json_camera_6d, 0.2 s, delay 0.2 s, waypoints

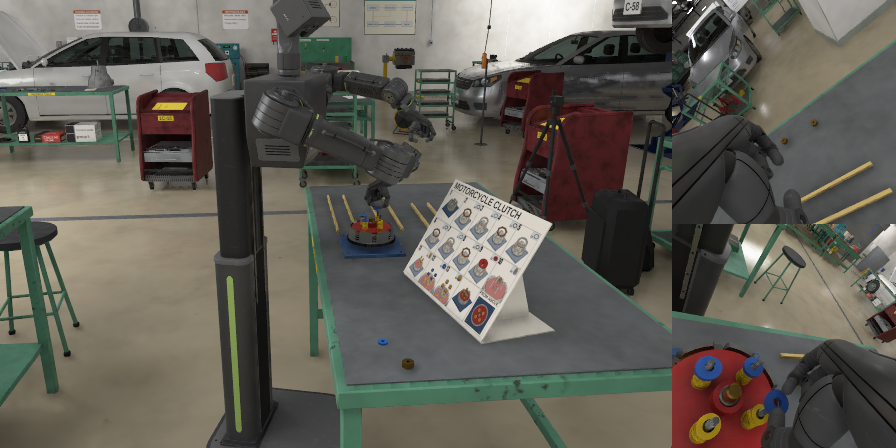R 131 -50 1889, 0 96 27, -78 -17 60, 9, tips 15 23 91, 15 52 92, 5 38 53, -9 36 47, -18 35 43. L 292 -276 2023, 0 95 31, -97 8 -24, 16, tips 14 -19 91, 14 -59 91, 5 -37 62, -8 -33 56, -18 -33 50. Base. Camera 1504, 0 -95 -31
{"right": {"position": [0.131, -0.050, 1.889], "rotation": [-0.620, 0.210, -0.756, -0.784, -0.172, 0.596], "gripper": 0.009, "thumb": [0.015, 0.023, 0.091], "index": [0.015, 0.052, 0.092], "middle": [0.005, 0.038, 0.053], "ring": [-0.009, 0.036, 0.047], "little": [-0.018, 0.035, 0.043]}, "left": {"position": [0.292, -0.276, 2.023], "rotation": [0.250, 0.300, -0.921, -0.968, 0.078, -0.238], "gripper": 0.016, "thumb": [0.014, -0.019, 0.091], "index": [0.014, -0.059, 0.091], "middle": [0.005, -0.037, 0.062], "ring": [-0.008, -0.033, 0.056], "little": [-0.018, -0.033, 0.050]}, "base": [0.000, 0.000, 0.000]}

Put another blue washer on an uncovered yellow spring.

{"right": {"position": [0.134, -0.030, 1.891], "rotation": [-0.623, 0.196, -0.757, -0.782, -0.167, 0.600], "gripper": 0.000, "thumb": [0.015, 0.028, 0.089], "index": [0.016, 0.047, 0.089], "middle": [0.005, 0.038, 0.053], "ring": [-0.008, 0.035, 0.048], "little": [-0.017, 0.034, 0.044]}, "left": {"position": [0.292, -0.276, 2.024], "rotation": [0.240, 0.298, -0.924, -0.971, 0.075, -0.228], "gripper": 0.016, "thumb": [0.013, -0.020, 0.091], "index": [0.014, -0.059, 0.091], "middle": [0.005, -0.037, 0.062], "ring": [-0.008, -0.033, 0.056], "little": [-0.018, -0.033, 0.049]}, "base": [0.000, 0.000, 0.000]}
